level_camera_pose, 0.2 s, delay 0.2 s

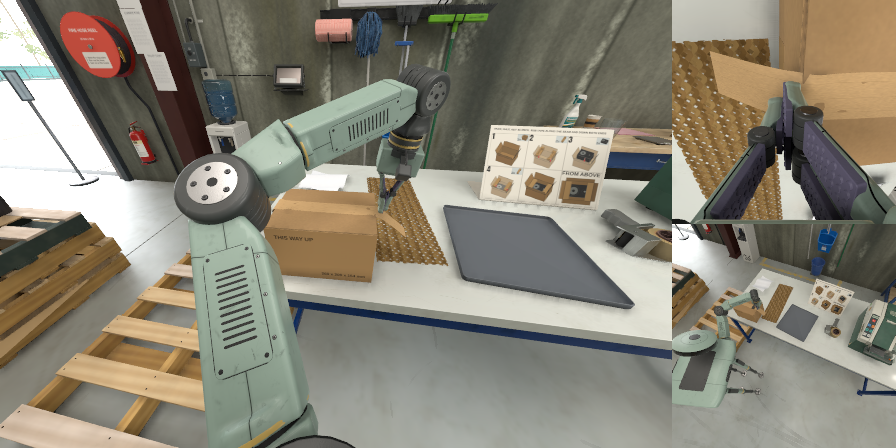R 118 274 481, -12 98 13, -99 -13 10, 0. Base. Head -12 35. Camera 456, 0 57 82, 100 0 0
R529569370488598513401487510000 B500500500 E500500

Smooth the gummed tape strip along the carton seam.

R531574370470592526405469503000
